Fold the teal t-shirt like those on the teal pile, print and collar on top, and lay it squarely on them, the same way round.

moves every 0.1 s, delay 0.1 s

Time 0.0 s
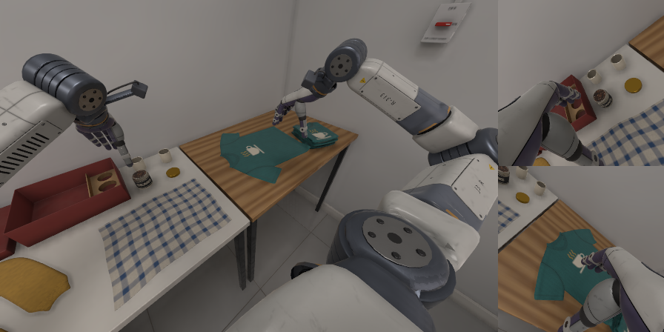C541 R534566376500600500434500575096t515488623i521606624m504606625r487607622l472604602e612554318 L413571347500600500566500425096t515512623i521394624m504394625r487393622l472396602e396554259 E459540

hold
B500495496
B500484487
B500468474
B501455463
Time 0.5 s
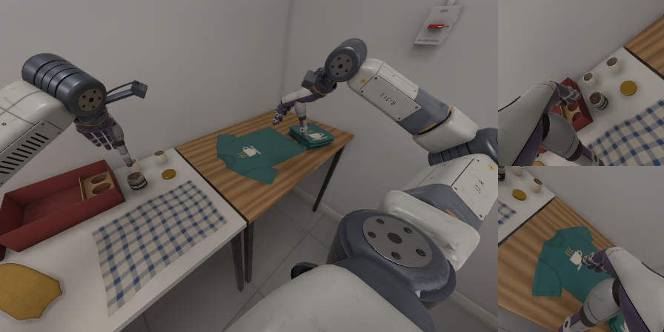C541 R534566377501600501434500575096t515488623i521606624m504606625r487607622l472604602e612554319 L414571347501600500566500425096t515512623i521394624m504394625r487393622l472396602e396554258 E459540

B502446456
B504444455
B505449459
B505460467
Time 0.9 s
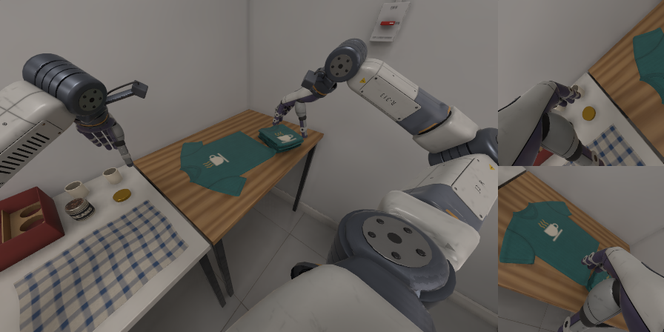C541 R534567376500600500434500575096t515488623i521606624m504606625r487607622l472604602e608554316 L413571347500600500566500425096t515512623i521394624m504394625r487393622l472396602e393554254 E459540

B505473477
B503488489
hold
hold
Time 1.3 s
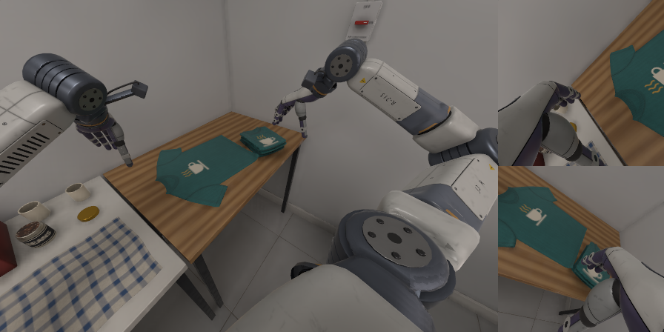C541 R533567376500600500434500575096t515488623i521606624m504606625r487607622l472604602e611554317 L413571347500600499566500425096t515512623i521394624m504394625r487393622l472396602e396553258 E459540

hold
hold
hold
hold
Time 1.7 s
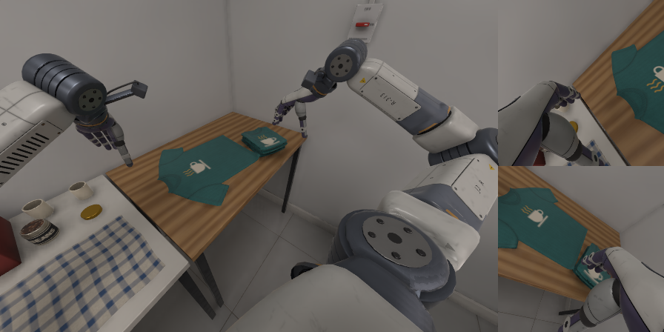C541 R534566376500600500434500575096t515488623i521606624m504606625r487607622l472604602e612554318 L413571347500600500566500425096t515512623i521394624m504394625r487393622l472396602e396554258 E459540

hold
hold
hold
hold
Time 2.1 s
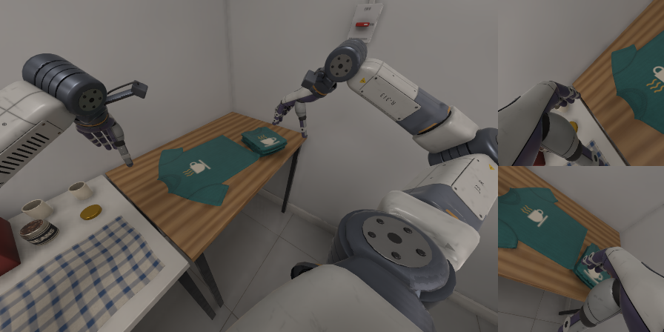C541 R534566377500600500434500575096t515488623i521606624m504606625r487607622l472604602e612554318 L413571347500600500566500425096t515512623i521394624m504394625r487393622l472396602e397554259 E459540

hold
R498500500500500501500
R494500499498500503500
R488500499496501506500
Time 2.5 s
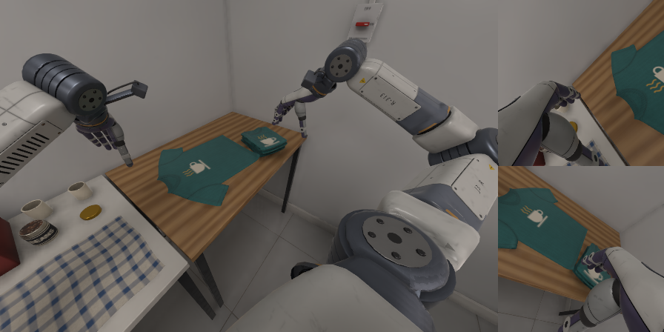C541 R533566377499600500434500575096t515488623i521606624m504606625r487607622l472604602e612554318 L413571347500600500566500425096t515512623i521394624m504394625r487393622l472396602e396554259 E459540

R482501499493501510500
R475500498491502514500
R468498497488503518500
R463496496484504521500
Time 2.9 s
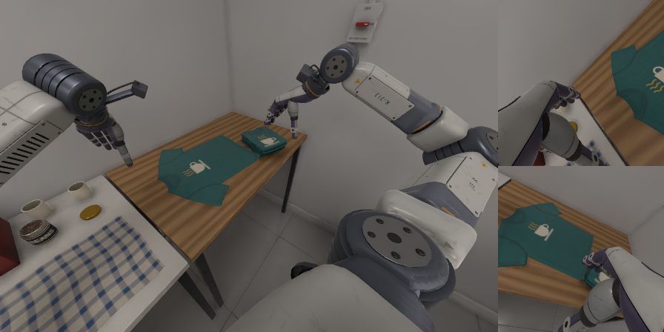C541 R525566375484598490435497576096t515488623i521606624m504606625r487607622l472604602e611554320 L413571347500600500566500425096t515512623i521394624m504394625r487393622l472396602e396554259 E459540

R458493497480505524500
R455489498477507526500
R453484500473509529500
R454481504468510531500
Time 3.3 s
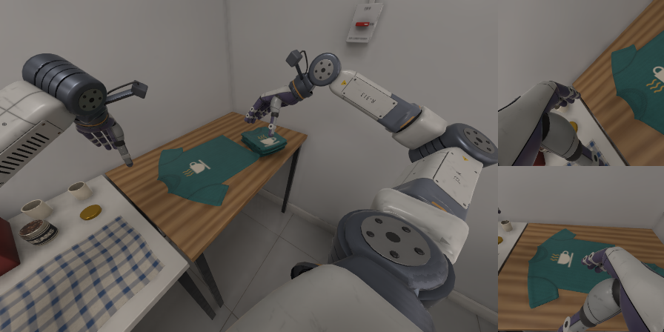C541 R506562373452581466442500582096t515488623i521606624m504606625r487607622l472604602e607555325 L413571347500600500566500425096t515512623i521394624m504394625r487393622l472396602e396554259 E459540

R455477510463513533500
R458474518458515534500
R463474528453517534500
R469477541448519534500
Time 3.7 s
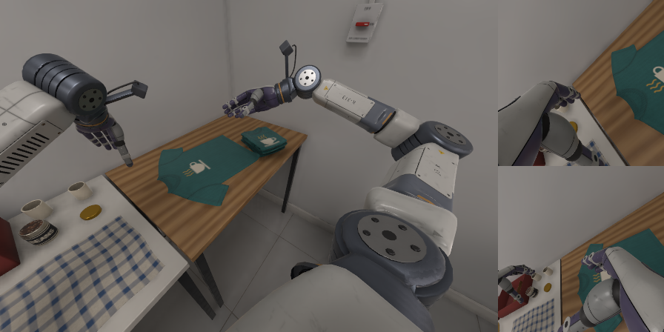C541 R487551377419527449453521586096t515488623i521606624m504606625r487607622l472604602e602556331 L413571347500600500566500425096t515512623i521394624m504394625r487393622l472396602e396554259 E459540

R476485553444521534500
R484496563441523534500
R492507567439523533500
R500516566436521532500
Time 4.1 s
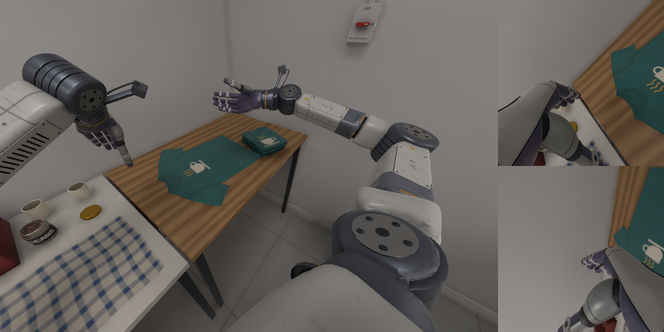C541 R478543400412456483456562565096t515488623i521606624m504606625r487607622l472604602e595560338 L413571347500600500566500425096t515512623i521394624m504394625r487393622l472396602e396554259 E459540

R506517557435518533500
R510512542436513535500
R510501525437507538500
R508493511440501540500
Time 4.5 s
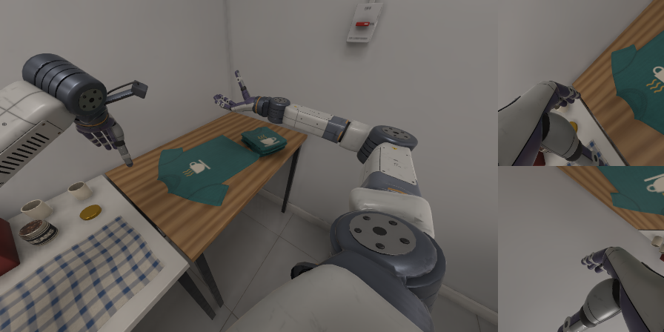C541 R482548424443437552431572512096t515488623i521606624m504606625r487607622l472604602e589564342 L413571347500600500566500425096t515512623i521394624m504394625r487393622l472396602e396554258 E459540

R505488501442498541500
R501491498441497540500
R497497498441499538500
R492507499440502535500
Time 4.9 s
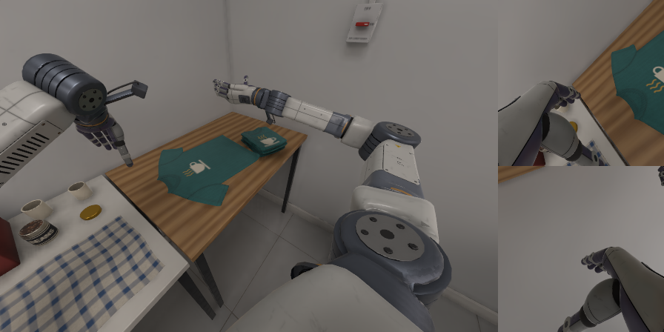C541 R484546427468474591406516471096t515488623i521606624m504606625r487607622l472604602e589562342 L413571347500600500566500425096t515512623i521394624m504394625r487393622l472396602e396554259 E459540

R486522500438506531500
R482531498439508525500
R480538493441510519500
R480538486445511514500
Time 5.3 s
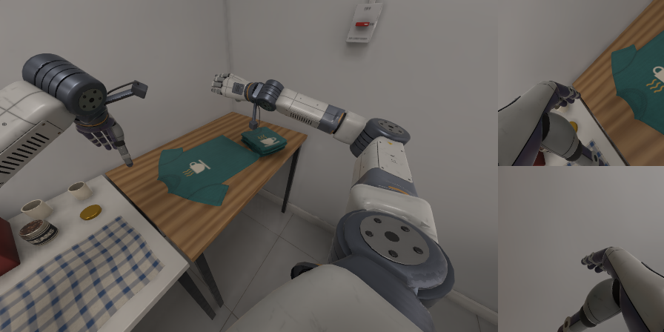C541 R479557426474542587409459492096t515488623i521606624m504606625r487607622l472604602e584561345 L413571347500600500566500425096t515512623i521394624m504394625r487393622l472396602e396554259 E459540

R483536481450511510500
R490532480456512506500
R499527482462512502500
R509524487467512498500e490504504
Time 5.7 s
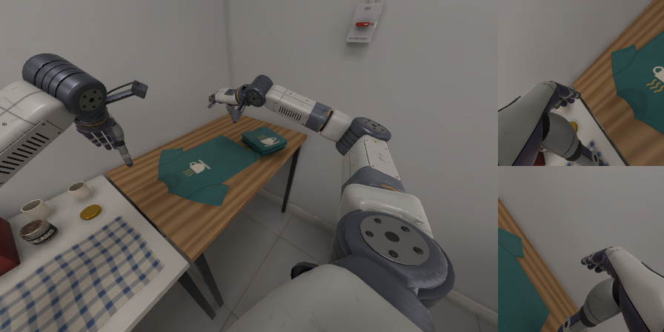C541 R474573417477585547417458536096t515488623i521606624m504606625r487607622l472604602e577562349 L413571347500600500566500425096t515512623i521394624m504394625r487393622l472396602e396554259 E459540

R519521492474512495500
R525519496479511493500
R528515499483510493500
R528511500486508493500e502502499
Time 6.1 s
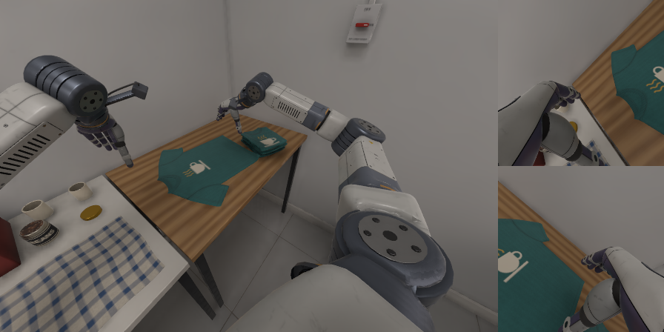C541 R482582413488598517423480560096t515488623i521606624m504606625r487607622l472604602e574563350 L413571347500600500566500425096t515512623i521394624m504394625r487393622l472396602e396554258 E459540

R527510500489507493500
R523508500491506494500
R518505501493504495500
R513503500495503497500
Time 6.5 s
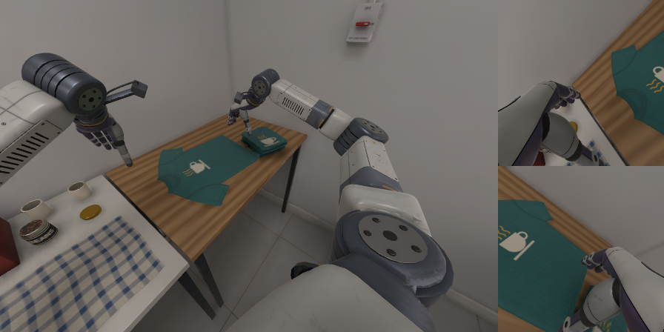C541 R492585412497600503428496569096t515488623i521606624m504606625r487607622l472604602e576563350 L413571347500600500566500425096t515512623i521394624m504394625r487393622l472396602e396554258 E459540

R508502500
R503501500499501499500
R501501500500500499500
hold
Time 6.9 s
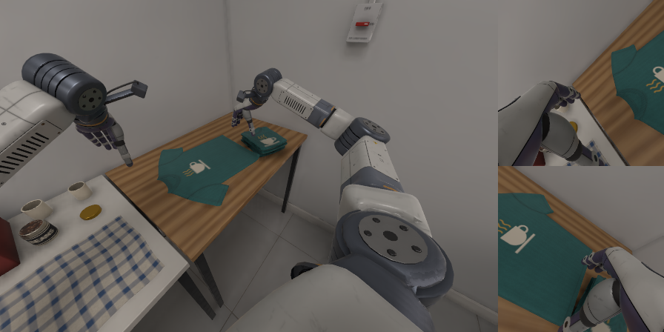C541 R495586412500600500429500571096t515488623i521606624m504606625r487607622l472604602e576562350 L413571347500600500566500425096t515512623i521394624m504394625r487393622l472396602e396554259 E459540

hold
hold
L502506502t500496501i500502501m500501500r500503500l500502501
L505512505t500487503i500507502m500504500r500505500l500503502
L507517507500499500500t500497501i500502501m500501500
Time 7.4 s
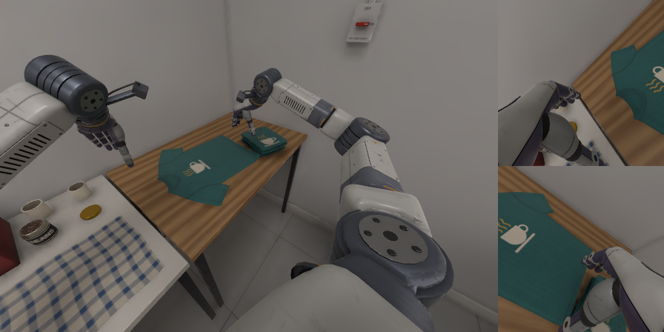C541 R495586412500600500429500571096t515488623i521606624m504606625r487607622l472604602e576562350 L414572348500600500566500425096t515510624i521395625m504394625r488395622l472397603e396554259 E459540

L508519508t500485503i500509502m500507500r500505500l500504502
L509522508t500501499i500502500m500505500l500502501
L510524509500499500500t500494501i500504501m500502500r500504500l500503502
L511526509t500484500i500508501m500504500r500503500l500502501
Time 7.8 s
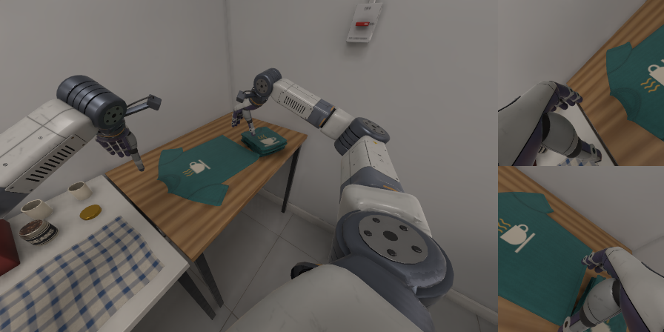C541 R495586412500600500429500571096t515488623i521606624m504606625r487607622l472604602e576562350 L417580351500600500567500426083t515500626i521403626m504401625r488401622l472401605e399558261 E459540

L512528510500499500500t500500499i500502499m500505500r500505500
L511528511l500503501
L511528511500499500500t500508498i500498498m500505500r500505500l500503501
L511528511t500501499i500503499m500504500l500502501e510510507
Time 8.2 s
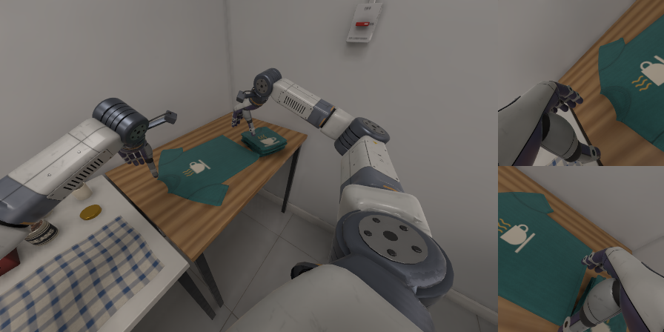C541 R495586412500600500429500571096t515488623i521606624m504606625r487607622l472604602e576562350 L422591355500600500568500427078t515498625i521405626m504405625r488406622l473406607e402563264 E459540

L512529511500498500500t500494500i500504500m500502500r500505500l500501501e510504507
L512528511t501479500i500511501m500506500e509497507
R500500500 L512528510t500496500i500506500m500505500r500505500l500503501e507493505
L511526509501499500500t500500499i500504500m500505500l500503501e508492507
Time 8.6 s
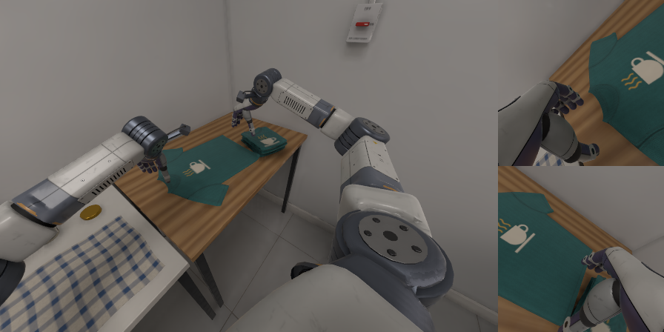C541 R495586412500600500429500571096t515488623i521606624m504606625r487607622l472604602e576562350 L426603359500600499569499428060t516487625i521413626m504411625r488411622l473409609e406566267 E459540

L509525509t500495499i500504500m500504500r500505500l500505501e510496508
L509522509500499500500t501481498i500509500m500506500l500504500e511502506
L508521508t500498500i500504500r500505500l500504500e512507507
L508519507t499501500i500502500m500502500l500503500e511509506
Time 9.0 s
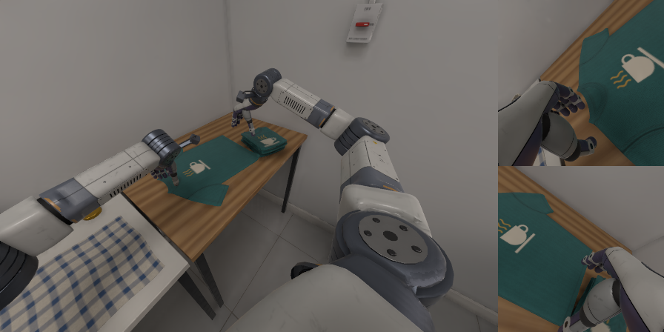C541 R495586412500600500429500571096t515488623i521606624m504606625r487607622l472604602e576563350 L430613363500600500570500429044t516478624i521421626m504417625r488416622l473415610e410564269 E459540

L507515506t499509501i500498500m500502500l500502500e509506505
L504509503e506505504
Lt500503500e501502500
hold
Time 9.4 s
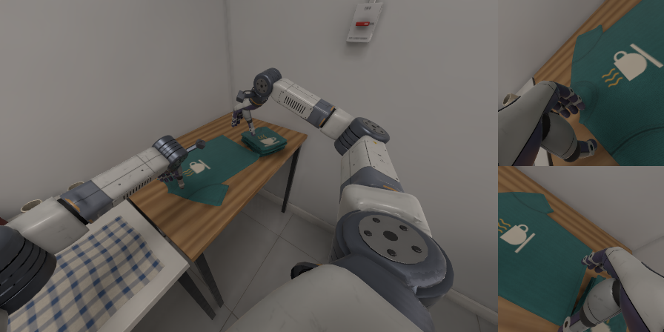C541 R495586412500600500429500571096t515488623i521606624m504606625r487607622l472604602e576562350 L432618365500600499571499429051t515486625i521420626m504419625r488419622l473417609e414567271 E459540

L500500500
hold
L501506502
L501517503
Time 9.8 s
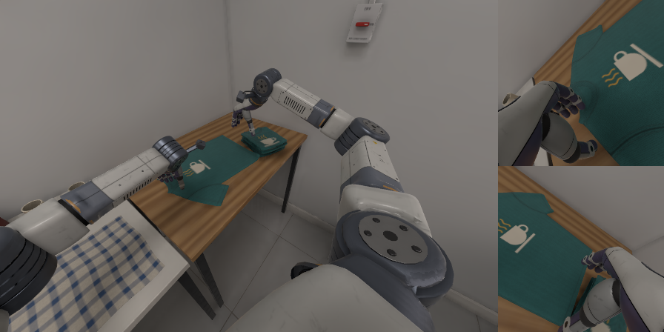C541 R495586412500600500429500571096t515488623i521606624m504606625r487607622l472604602e576562350 L432618365500600500570500429052t515487624i521420626m504420625r488419622l473417609e414567271 E459540

L502524504
L503524504500499500500
L503518503
L501514502
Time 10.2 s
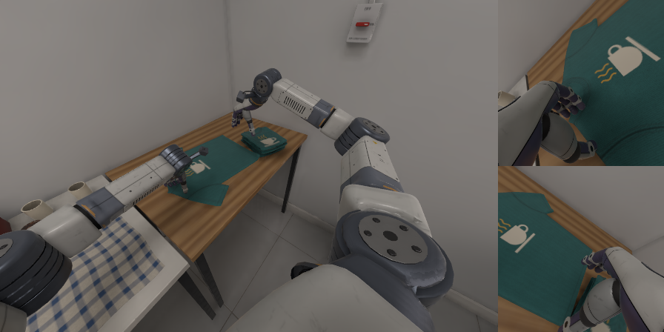C541 R495586412500600500429500571096t515488623i521606624m504606625r487607622l472604602e576562350 L433626366500600500571500430052t515487624i521420626m504420625r488419622l473417609e417571272 E459540

L501510501
L500508500
L500505500
L500503500
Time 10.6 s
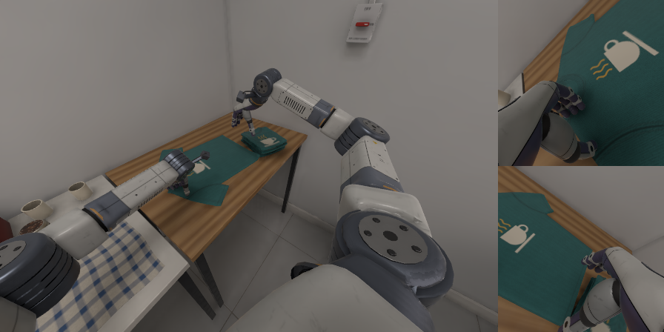C541 R495586412500600500429500571096t515488623i521606624m504606625r487607622l472604602e576562350 L433630367500600500571500430052t515487624i521420626m504420625r488419622l473417609e418574273 E459540

L500502500
hold
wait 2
Lr500504500l500504500
L500502500t501488499i500506500m500503500r500506500l500506500
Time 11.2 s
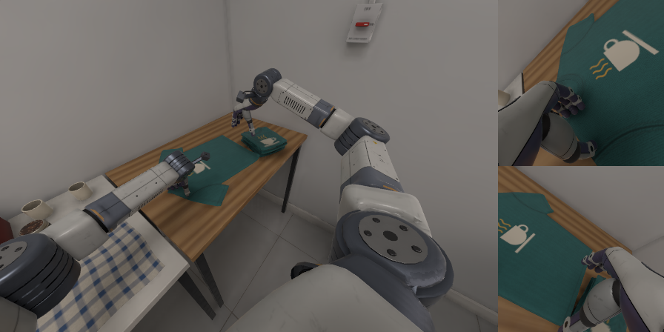C541 R495586412500600500429500571096t515488623i521606624m504606625r487607622l472604602e576562350 L433631367500600500571500430052t515487624i521420625m504420625r488419622l473417609e418574273 E459540

Lt502476496i500512499m500506499
Lt502468492i500517497m500509498r500504500l500503500
Lt502477493i500515497m500510498r500506500l500505500
L500502500t500493499i500508499m500507500r500508500l500507500
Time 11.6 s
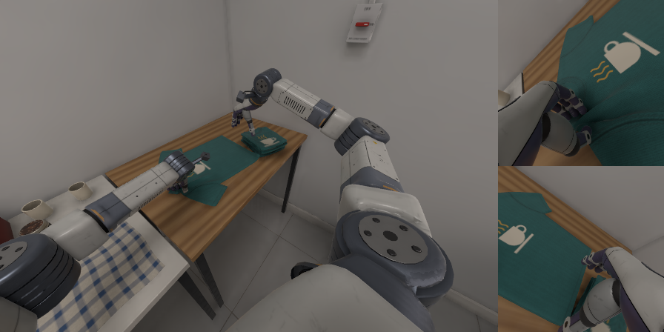C541 R495586412500600500429500571096t515488623i521606624m504606625r487607622l472604602e576562350 L433631367500600500571500430016t517461619i521433624m504427624r488425622l473424609e418574273 E459540

Lt499504502i500502500r500507500l500507500
Lt499509504i500499501m500500501r500502500l500503500
Lt499515504i500494501m500497501r500497500l500498500
Lt499517504i500492502m500495501r500495500l500495500
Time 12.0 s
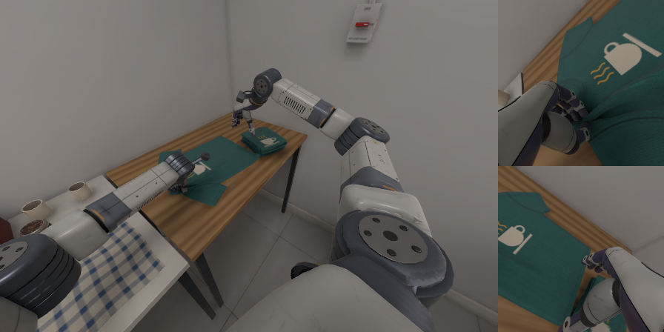C541 R495586412500600500429500571096t515488623i521606624m504606625r487607622l472604602e576562350 L433631367500600500571500430014t516463621i521436624m504432624r488432622l473430609e418574273 E459540

Lt499514503i500491502r500496500l500495500
Lt499509501i500492501m500496501
Lt499506501
Lt500505500i500495500m499498501
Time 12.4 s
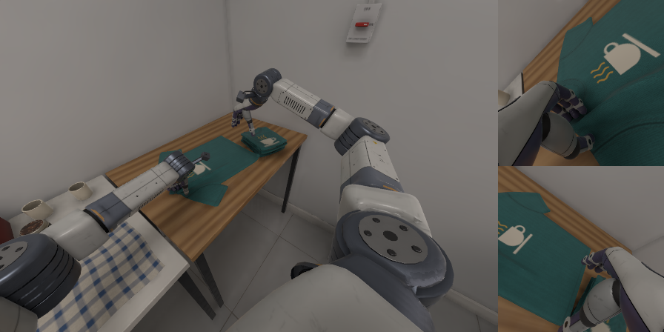C541 R495586412500600500429500571096t515488623i521606624m504606625r487607622l472604602e576563350 L433631367500600500571500430035t515478624i521428625m504428625r488427622l473425609e418574273 E459540

Lt500501501i500498501r500503500l500504500
Lt501487498i500505500m500502500r500505500l500505500
Lt502473493i500513498m500506499
Lt504462485i500520494m501511497
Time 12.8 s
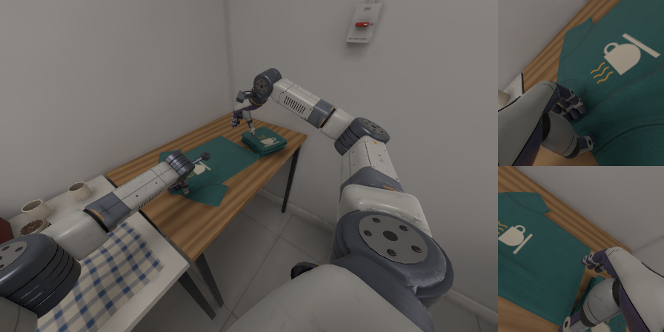C541 R495586412500600500429500571096t515488623i521606624m504606625r487607622l472604602e576562350 L433631367500600500571500430030t515473624i521428625m504428625r488431622l472429610e418574273 E459540

Lt503472488i499517495m500510497r500503500l500503500
Lt501489496i499509498r500505500l500505500
Lt501493498
Lt501494498i500509498m500504500r500504500l500504500
